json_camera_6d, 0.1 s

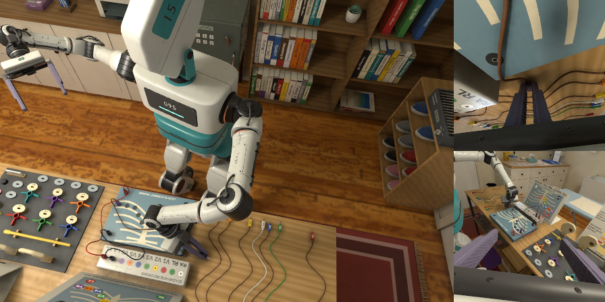R -647 -184 1038, 49 87 -2, -83 46 -31, 128. L -91 383 1088, 55 66 51, 44 -75 49, 11. Base. Camera 1145, 2 -53 -84
{"right": {"position": [-0.647, -0.184, 1.038], "rotation": [0.263, -0.168, -0.950, -0.830, 0.463, -0.312], "gripper": 0.128}, "left": {"position": [-0.091, 0.383, 1.088], "rotation": [-0.706, 0.041, 0.707, 0.443, -0.753, 0.486], "gripper": 0.011}, "base": [0.000, 0.000, 0.000]}

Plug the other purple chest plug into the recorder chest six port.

{"right": {"position": [-0.646, -0.184, 1.038], "rotation": [0.263, -0.168, -0.950, -0.830, 0.463, -0.312], "gripper": 0.128}, "left": {"position": [-0.091, 0.376, 1.077], "rotation": [-0.706, 0.041, 0.707, 0.443, -0.753, 0.487], "gripper": 0.000}, "base": [0.000, 0.000, 0.000]}
